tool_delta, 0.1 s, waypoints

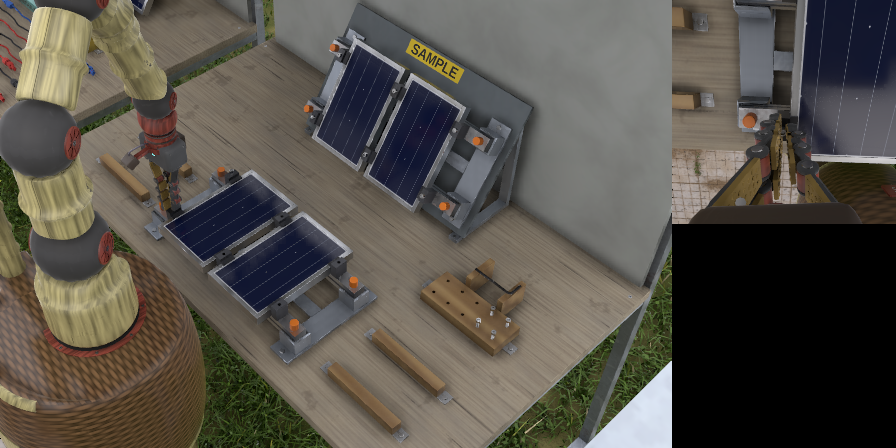R -352 1360 1351, 0 100 -1, 74 0 -67, 4. Base. Camera 1475, 0 73 69, 100 0 0

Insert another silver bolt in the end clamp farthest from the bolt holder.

R500500500501500500516 B500499500
